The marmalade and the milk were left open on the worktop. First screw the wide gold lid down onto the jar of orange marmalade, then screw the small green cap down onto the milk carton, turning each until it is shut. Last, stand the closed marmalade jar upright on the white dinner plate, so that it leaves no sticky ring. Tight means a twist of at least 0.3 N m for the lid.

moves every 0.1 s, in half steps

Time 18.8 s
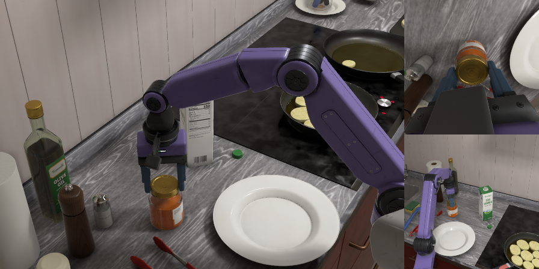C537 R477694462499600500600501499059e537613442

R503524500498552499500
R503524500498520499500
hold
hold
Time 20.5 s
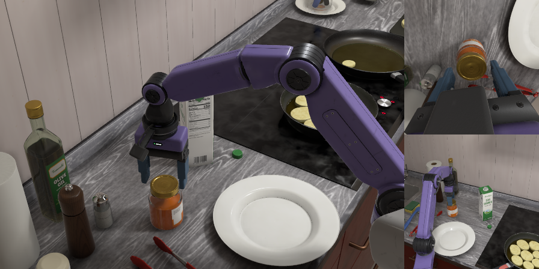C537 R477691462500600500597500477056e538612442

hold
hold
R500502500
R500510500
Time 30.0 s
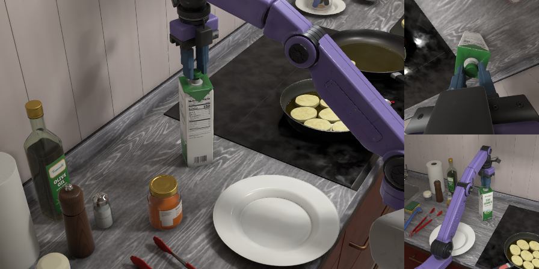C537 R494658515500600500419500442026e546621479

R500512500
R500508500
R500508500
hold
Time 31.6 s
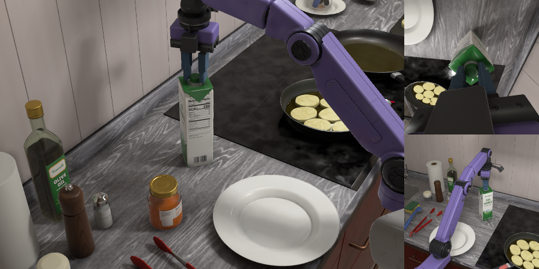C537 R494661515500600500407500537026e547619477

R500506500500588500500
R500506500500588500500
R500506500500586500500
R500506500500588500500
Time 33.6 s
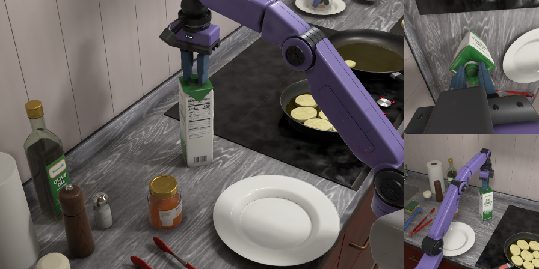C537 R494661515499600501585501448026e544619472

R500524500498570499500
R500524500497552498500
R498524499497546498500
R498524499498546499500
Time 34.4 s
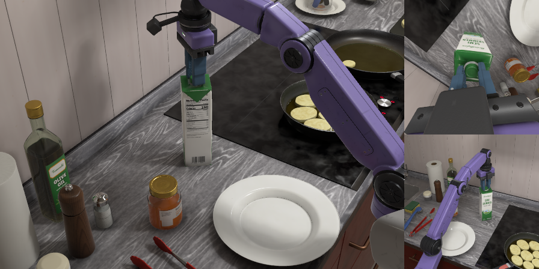C537 R494662515500600501539501408026e544620472

hold
R500512500498502499500
R500504500498500499524
R500502500
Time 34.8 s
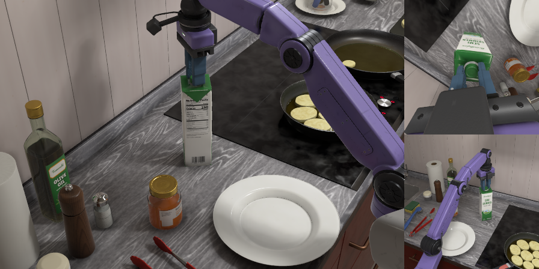C537 R494662515500600500539500408026e544620472

hold
hold
hold
hold
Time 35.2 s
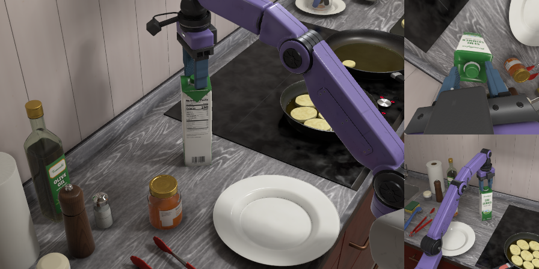C537 R494662515500600500539500408050e543621472

R500498500
hold
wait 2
R500480497500498503500
R501462493503492505540
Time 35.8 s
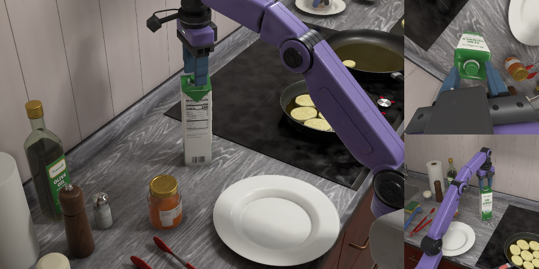C537 R494659515499600501540501408050e544620472

R499460482509478512540
R498472470513462515540e534444437
R498488463519452518540e541440418
R499506456524448518539
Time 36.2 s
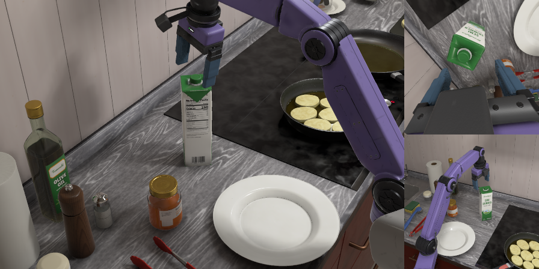C537 R493654508485598510564518425094e550610460

R499514449525442517500
R498522440527430511500
R499530430529418505500
R496538424530412498500
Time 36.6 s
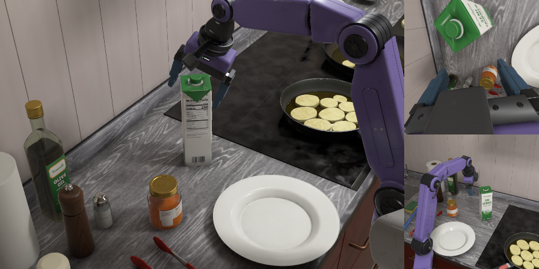C537 R493659494469594517591534476094e562599443

R494544424529412492500
R487548426527412488500
R483552428525412487500
R481556430524412486500
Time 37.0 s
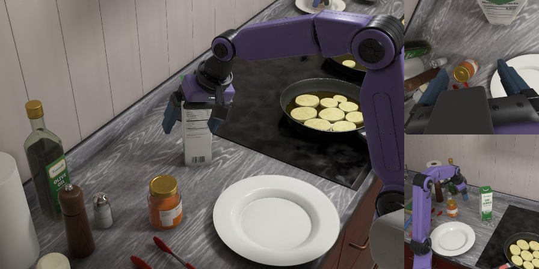C537 R490671477466593515586524546094e564597436

R477558432524412486500
R474560436524414488500
R473558443523420493500
R476548453521434496500
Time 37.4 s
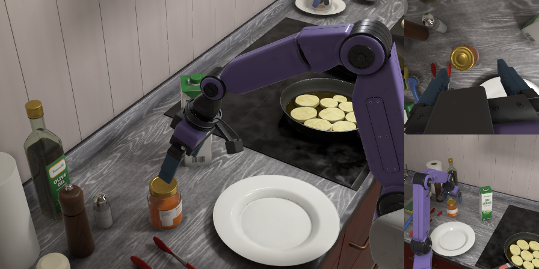C537 R484684464465593510543506590094e559598434

R480534467517452498500
R491518483508474499500
hold
hold
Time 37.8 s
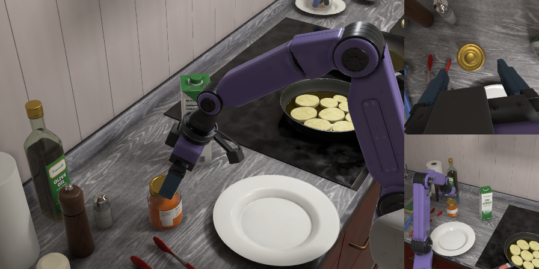C537 R482687461464593510527500596094e557599434

R492518501
R482540504
R477556507
R475562509
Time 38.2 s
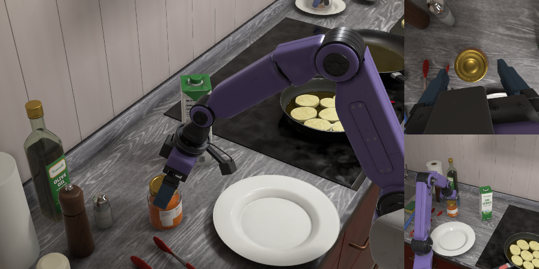C537 R478697462464593510527500596094e551602436

R477560507
R481550505
R485534503
R490522503
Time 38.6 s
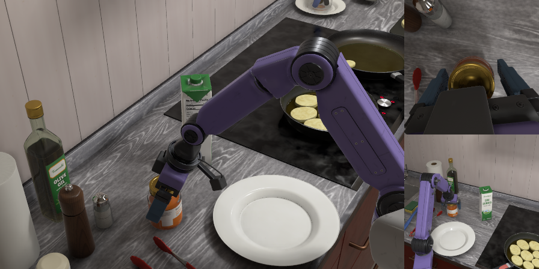C537 R474706463464593510527500596094e542608439

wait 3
R500500500500500500460
R500500500500500500460
R500500500500500500460
hold
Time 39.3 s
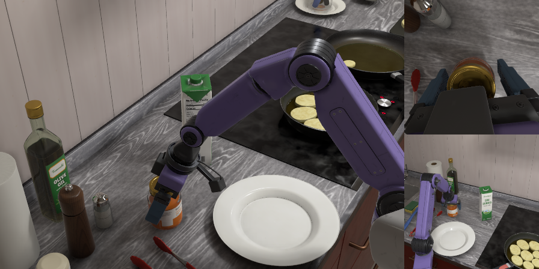C537 R474707463464593510527500596094e542609440

hold
R500500500500500500460
R498500499500500500490
R498500499500500500490
R498500499500500500490
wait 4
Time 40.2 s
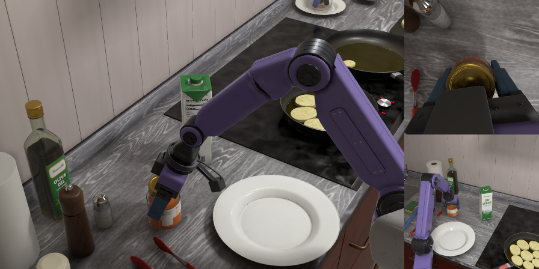C537 R474707463464593510527500596071e541609440

R504478498
R511456499
R528446499500502500500
R548448500500504500500e553466478
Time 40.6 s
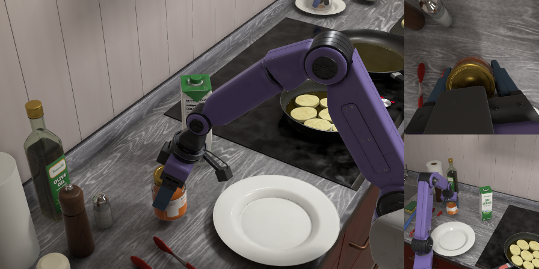C537 R479698463465593510528500596071e547605438

R568462497500504500500
R586478494500506500500
R598490495500508500500
R601494495500506500500
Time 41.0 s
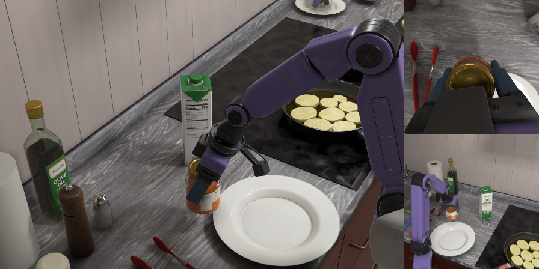C537 R498694461465593512533500595071e562597433

R603498495500506500500
R602500493500508500500
R599506494501508498500
R592512496500506497500
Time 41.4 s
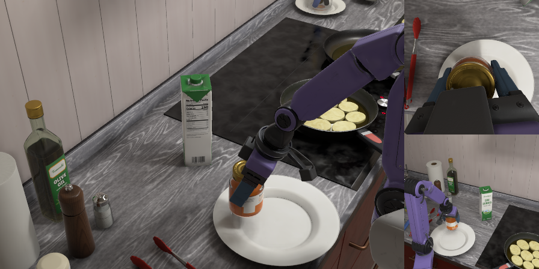C537 R520695460465593514537500593071e578593429

R564514497498504499500e524498476
R534512499e493500469
R521510499e487502475
R520510500500502500500e491502483
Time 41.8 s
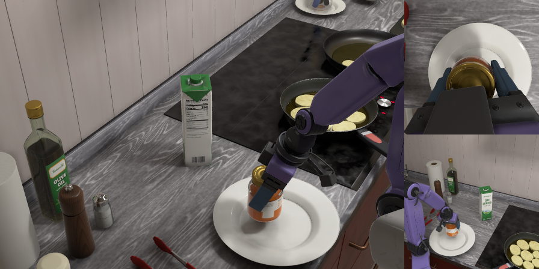C537 R528698459466593514539500592071e580593424

R521510499e493502489
R521512499e493502492
R520520498e487504500
R517526498e483506509
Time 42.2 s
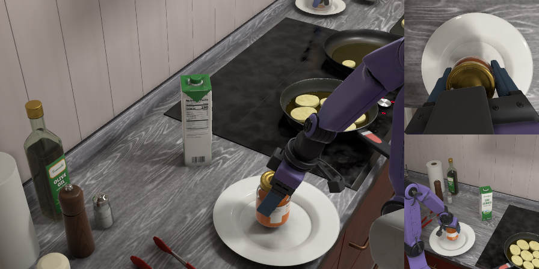C537 R532702459466593514540501592071e578594422

R513524500e484508510
R506516502e488506509
Re493502505
R501502498500502500500
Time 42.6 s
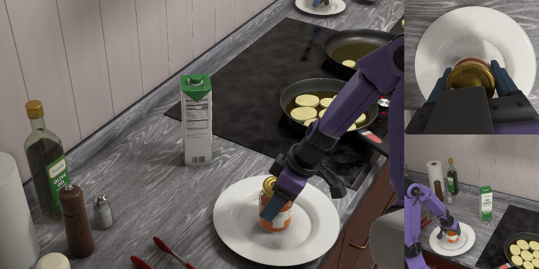C537 R534705459466593514540500592071e575595424

hold
hold
hold
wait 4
R500502500500500500523
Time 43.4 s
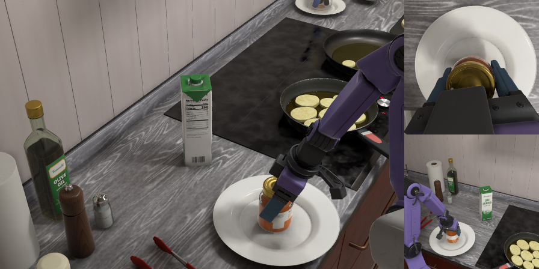C537 R534706459466593515540500591071e575595424

hold
hold
hold
hold
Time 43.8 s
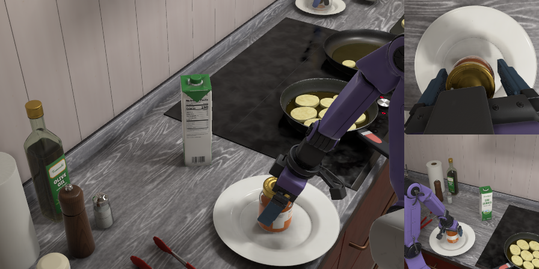C537 R534706459466593515540500591094e575595424

hold
R501492498
R502476497
R505458497
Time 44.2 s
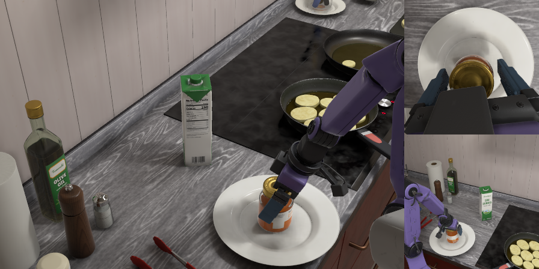C537 R534702459466593515540500592094e577594422

R508442496
R510432497500500500500
R511424496
R512420494
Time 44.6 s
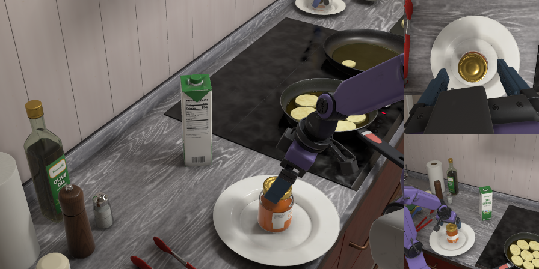C537 R536686458466593515540500592094e589593409

R514420495
R511428496
R508440496
R504458498
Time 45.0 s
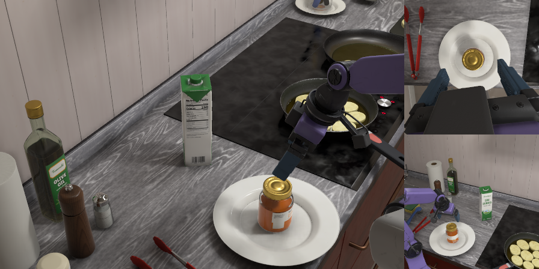C537 R539671457466593515540500592094e596595399

R501482498
R500496500
hold
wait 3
R497500500
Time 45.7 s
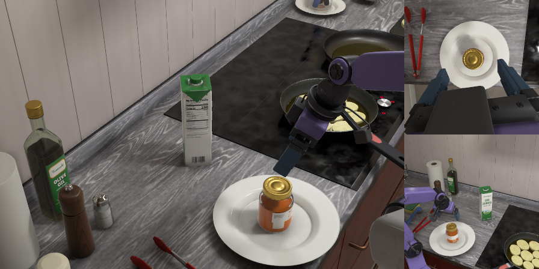C537 R539670457466593515540500592094e597595398

hold
hold
hold
hold
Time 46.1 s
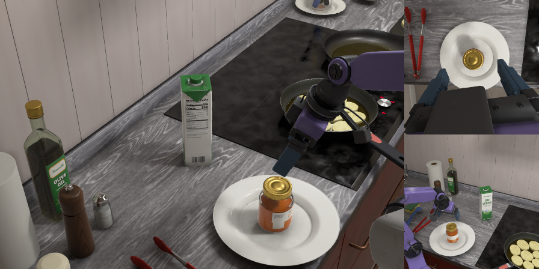C537 R539670457466593515540500592094e597595398

hold
hold
hold
hold
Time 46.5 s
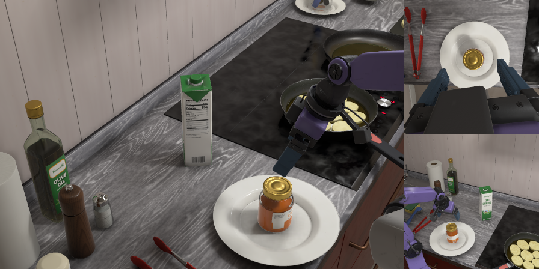C537 R539670457466593515540500592094e597595398

done
